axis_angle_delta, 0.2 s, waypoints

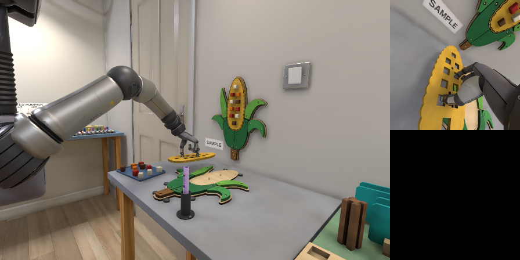R 628 -33 63, 0 0 -100, 87 -49 0, 31, tips 13 9 105, 12 68 105, 5 38 52, -8 35 47. Base. Camera 99 -676 286, 65 75 -13, 76 -65 2

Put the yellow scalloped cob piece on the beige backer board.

position: -0.3 -6.8 -0.1; rotation: 0.02 0.04 1.00 1.5; gripper: 1.6; thumb: 0.1 1.6 -0.2; index: 0.2 -1.6 -0.2; middle: 0.0 0.0 0.0; ring: 0.0 -0.1 0.1
